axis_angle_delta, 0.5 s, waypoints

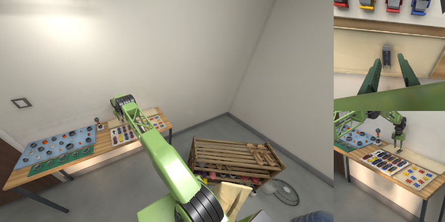R 1145 190 47, 0 0 -100, -34 94 0, 42. Base. Camera 17 156 930, 71 -36 -61, -45 -89 0

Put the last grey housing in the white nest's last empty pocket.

position: 1.4 -0.6 -1.2; rotation: 0.02 0.00 -1.00 15.1
base: 0.0 0.0 0.0
